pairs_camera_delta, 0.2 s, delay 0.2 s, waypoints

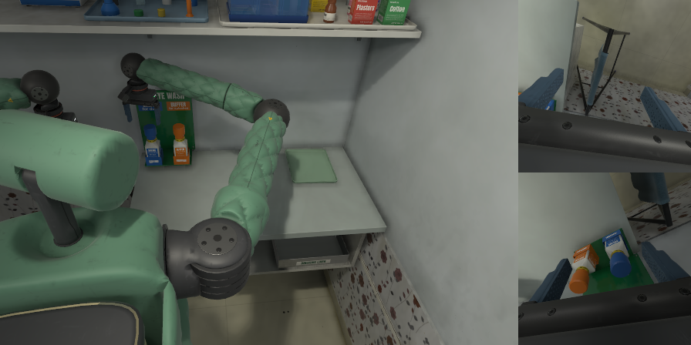R -433 -198 1290, -6 77 63, -99 -12 5, 100. L -586 -63 1032, -6 78 63, -98 8 -19, 110. Camera 957, 6 -77 -63

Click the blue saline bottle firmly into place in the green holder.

R: position x=+9 y=+23 z=-46 rotation rx=+0.5 ry=-10.3 rz=-8.8 | L: position x=+0 y=+0 z=+0 rotation rx=+0.0 ry=-0.1 rz=+0.1
